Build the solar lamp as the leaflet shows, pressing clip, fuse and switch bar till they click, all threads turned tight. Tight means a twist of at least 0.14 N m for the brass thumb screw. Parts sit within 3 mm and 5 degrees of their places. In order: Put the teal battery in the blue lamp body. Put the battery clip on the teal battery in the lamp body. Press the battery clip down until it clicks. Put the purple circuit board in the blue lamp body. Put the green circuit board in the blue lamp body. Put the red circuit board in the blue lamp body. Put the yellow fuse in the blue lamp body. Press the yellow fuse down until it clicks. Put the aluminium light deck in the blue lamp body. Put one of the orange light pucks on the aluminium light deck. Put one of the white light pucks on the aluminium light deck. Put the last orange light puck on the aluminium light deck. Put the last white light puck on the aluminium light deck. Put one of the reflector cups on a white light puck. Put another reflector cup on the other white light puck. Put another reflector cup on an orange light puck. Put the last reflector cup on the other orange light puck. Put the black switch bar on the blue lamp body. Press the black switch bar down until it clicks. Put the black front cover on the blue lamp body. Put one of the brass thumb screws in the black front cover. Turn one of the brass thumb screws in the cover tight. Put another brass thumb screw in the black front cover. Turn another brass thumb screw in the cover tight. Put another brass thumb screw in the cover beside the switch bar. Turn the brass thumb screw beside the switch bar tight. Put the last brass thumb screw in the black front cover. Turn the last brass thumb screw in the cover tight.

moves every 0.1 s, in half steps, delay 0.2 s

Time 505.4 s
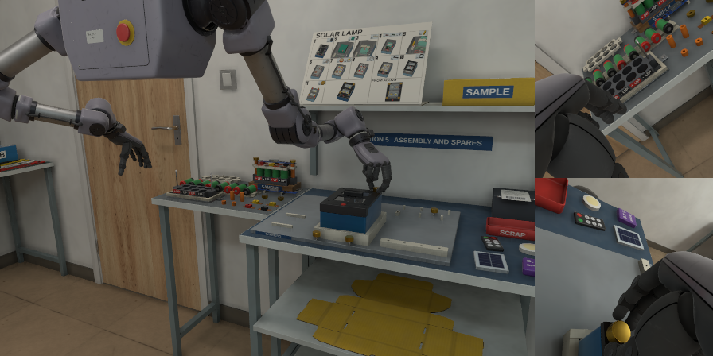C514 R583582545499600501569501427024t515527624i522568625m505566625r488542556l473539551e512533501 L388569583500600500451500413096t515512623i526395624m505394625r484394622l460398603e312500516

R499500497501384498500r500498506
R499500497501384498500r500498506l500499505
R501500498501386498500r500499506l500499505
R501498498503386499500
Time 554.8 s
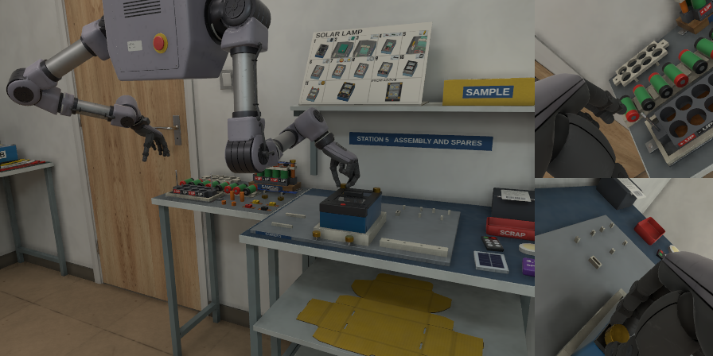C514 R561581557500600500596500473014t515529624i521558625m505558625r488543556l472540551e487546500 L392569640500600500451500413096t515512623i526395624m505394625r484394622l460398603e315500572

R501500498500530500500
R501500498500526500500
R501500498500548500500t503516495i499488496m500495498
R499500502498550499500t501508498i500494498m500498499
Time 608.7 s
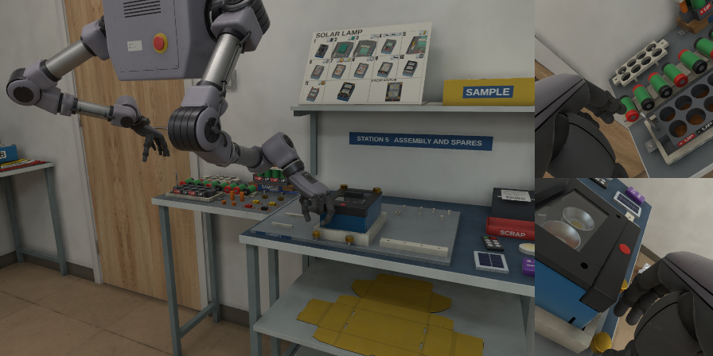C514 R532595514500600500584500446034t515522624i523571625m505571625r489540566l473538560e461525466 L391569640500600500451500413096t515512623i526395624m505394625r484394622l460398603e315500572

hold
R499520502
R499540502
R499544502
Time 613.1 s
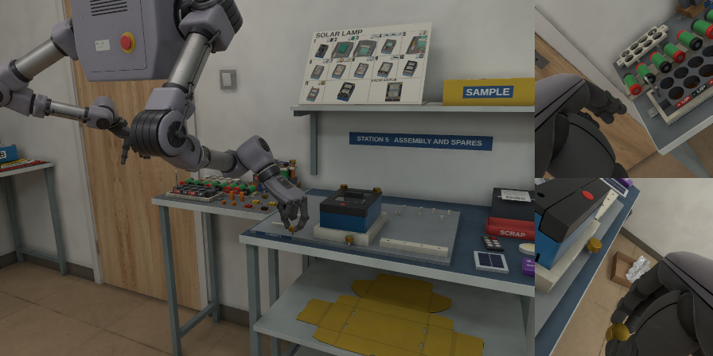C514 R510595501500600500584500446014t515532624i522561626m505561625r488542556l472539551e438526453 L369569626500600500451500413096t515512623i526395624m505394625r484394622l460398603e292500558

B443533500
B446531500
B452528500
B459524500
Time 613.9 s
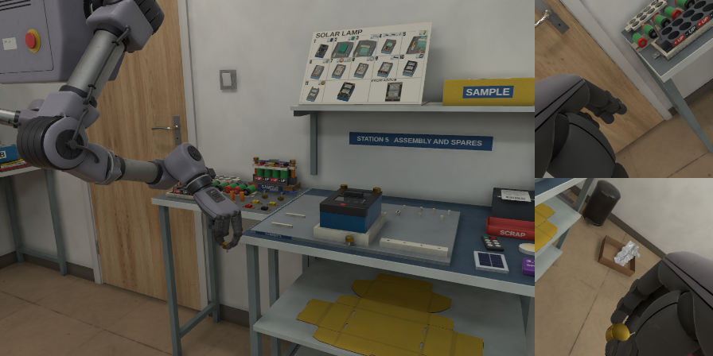C514 R471595478500600500584500446014t515532624i522561626m505561625r488542556l472539551e401525431 L330569604500600500451500413096t515512623i526395624m505394625r484394622l460398603e255500536

hold
hold
hold
hold
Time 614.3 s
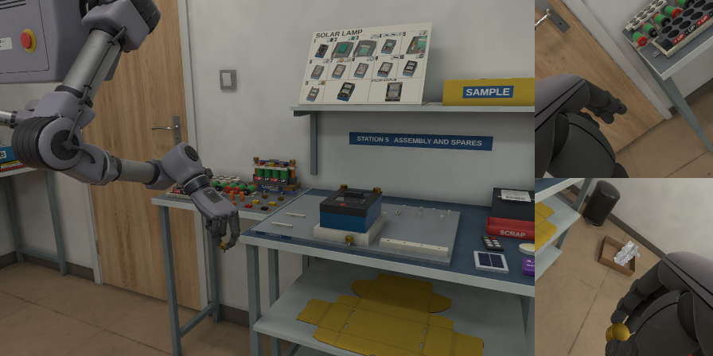C514 R472595479500600500584500446014t515532624i522561626m505561625r488542556l472539551e401525431 L330569604500600500451500413096t515512623i526395624m505394625r484394622l460398603e254500536

hold
R533488523500496500500
R566476543500492500500
R589466559500488500500t502514496i499491497r500501500l500501500
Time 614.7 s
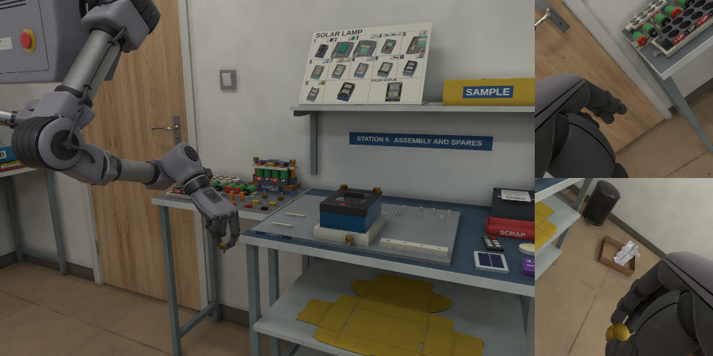C514 R473595480500600500584500446014t515532624i522561626m505561625r488542556l472539551e402527431 L330569604500600500451500413096t515512623i526395624m505394625r484394622l460398603e254500536

R586468556500488500500t502515495i499490496m500494497
R582470556500490500500
R584470556498490499500
R586468557498488499500
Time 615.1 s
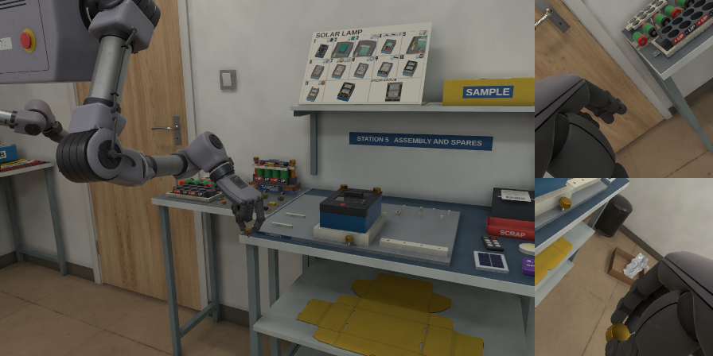C514 R490589491500600500588500453014t515531624i522560625m505561625r488543556l472540551e423534435 L330569604500600500451500413096t515512623i526395624m505394625r484394622l460398603e254500536

R582470556500488500500i499491497m500494498
R581470553500490500500t502516495
R584468556501490498500i499490497
R582468556501490498500t502517494m500493497
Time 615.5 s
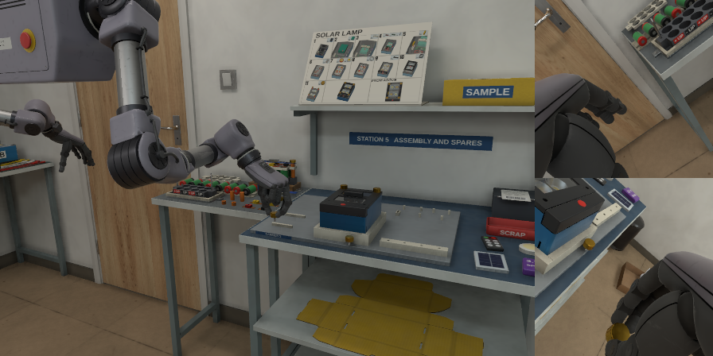C514 R508582503500600499592500460014t515532624i522560625m505561625r488543556l472540551e442537443 L330569604500600500451500413096t515512623i526395624m505394625r484394622l460398603e254500536

R582470556500488500500t502519494i499489496m500492497
R583470554500488500500
R582472556500490500500
R586478557501490498500
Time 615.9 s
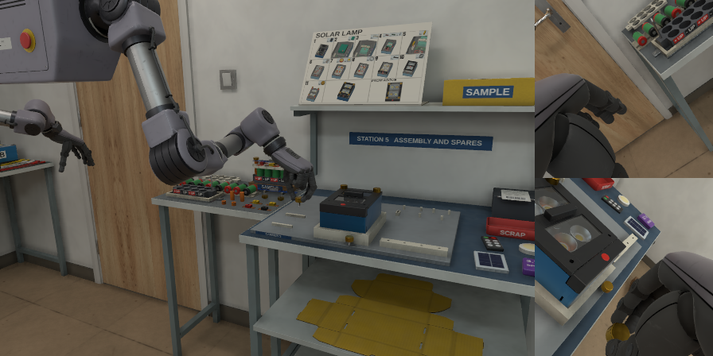C514 R525576514500600499595500468014t515532624i522560625m505561625r488543556l472540551e458537453 L330569604500600500451500413096t515512623i526395624m505394625r484394622l460398603e254500536

R580490555501490498500
R560514541501492498500
R538532527500494500500
R513530511
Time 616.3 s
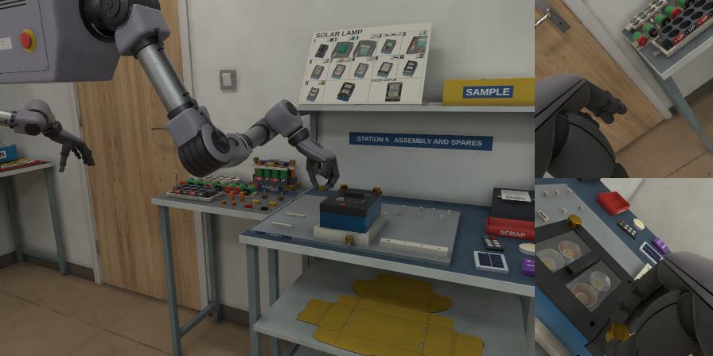C514 R541574525500600499597500474014t515532624i522560625m505561625r488543556l472540551e467537467 L330569604500600500451500413096t515512623i526395624m505394625r484394622l460398603e254500536

hold
R501502498
R500500500501500498500
hold
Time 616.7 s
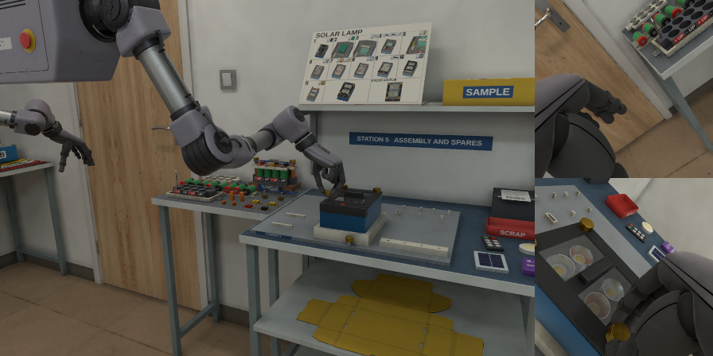C514 R543578527500600499597500475014t515532624i522560625m505561625r488543556l472540551e467537469 L330569604500600500451500413096t515512623i526395624m505394625r484394622l460398603e254500536

hold
hold
R498504499
R498506499501500498500
R498506499
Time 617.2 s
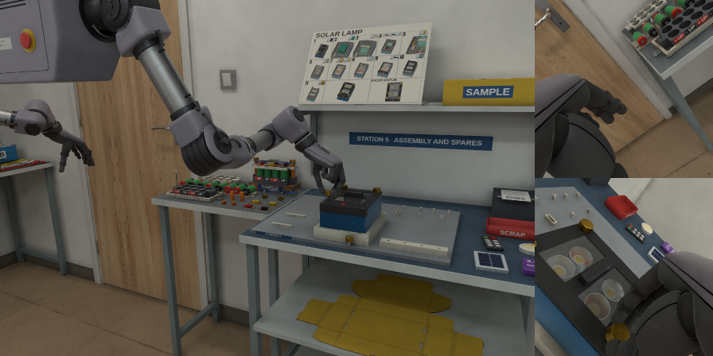C514 R543578527500600500597500475014t515532624i522560625m505561625r488543556l472540551e467538469 L330569604500600500451500413096t515512623i526395624m505394625r484394622l460398603e254500536

hold
R502504501
R502508501
R499510502
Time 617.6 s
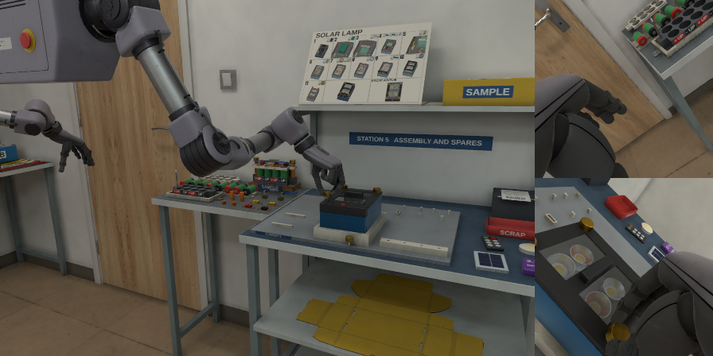C514 R543579527501600500597499475014t515532624i522560625m505561625r488543556l472540551e466538469 L330569604500600500451500413096t515512623i526395624m505394625r484394622l460398603e254500536

R498510499
R500512500
R500512500
hold
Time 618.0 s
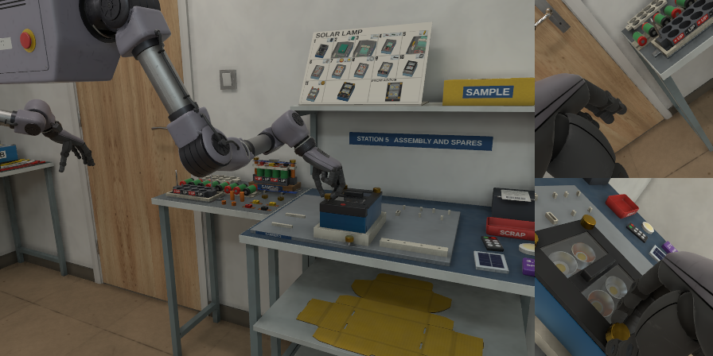C514 R543581527501600500597499475014t515532624i522561625m505561625r488543556l472540551e465538469 L330569604500600500451500413096t515512623i526395624m505394625r484394622l460398603e254500536

R500500500
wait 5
Rt503515495i499490497m500493497
R500500500500506500500t503514496
R500500500500532500500i499491497
R500502500500554500500m500494497
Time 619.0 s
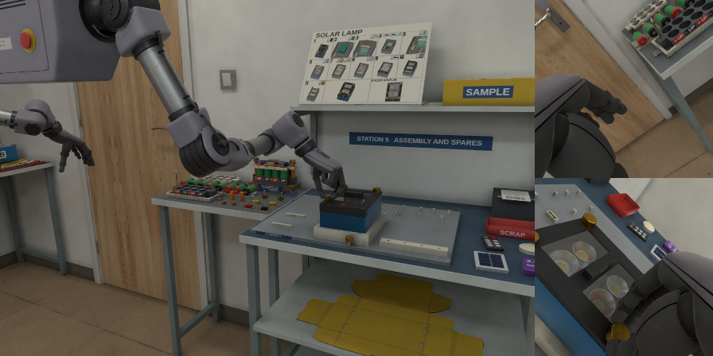C514 R543581527501600500597499475014t515532624i522561625m505561625r488543556l472540551e465538470 L330569604500600500451500413096t515512623i526395624m505394625r484394622l460398603e254500536

R499502502500544500500t502514496
R500500500500524500500t502515495i499490497m500493497
R500502500500536500500t503516495
R500502500500556500500
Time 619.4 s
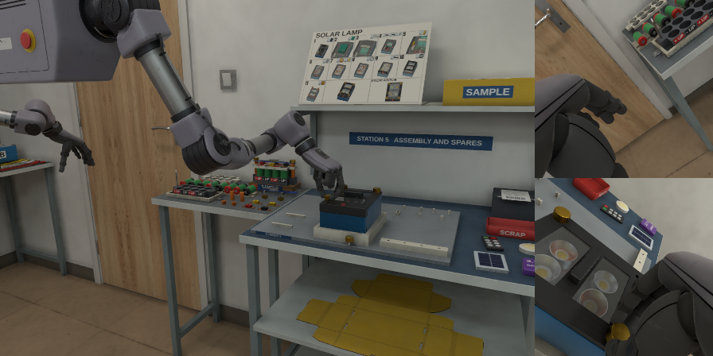C514 R543581527501600500586499450014t515532624i522561625m505561625r488543556l472540551e465539479 L330569604500600500451500413096t515512623i526395624m505394625r484394622l460398603e254500536

R500500500500544500500
R500500500497524501500
R500502500499534502500
R500502500500554500500t502512497i499492498m500495498
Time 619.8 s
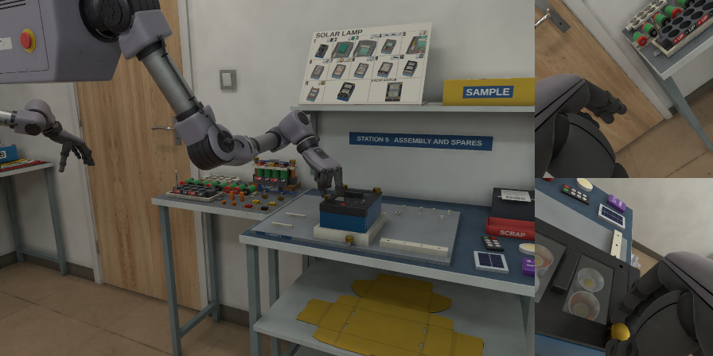C514 R543581527501600500569499427014t515532624i522561626m505561625r488543556l472540551e467538487 L330569604500600500451500413096t515512623i526395624m505394625r484394622l460398603e254500536

R497500501500544500500t500504499i500497499m500498499
R497498501502510501500t500499500i500501500m500501500
R497500501502460501500
R498500499500416500500t500499500
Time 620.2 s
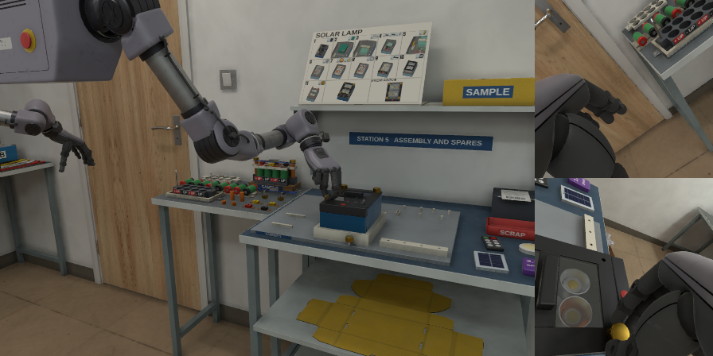C514 R543581527501600500546499411015t515531624i522562626m505561625r488543556l472540551e470536494 L330569604500600500451500413096t515512623i526395624m505394625r484394622l460398603e254500536

R496500498500394500500t500499500i500500499m500500499
R498500499500392500500t500497500i500502500m500503500
R500500500500390500500t500495500i501506499m500506500r500499503l500499502
R498500499502390501500t500496500r500498506l500499504
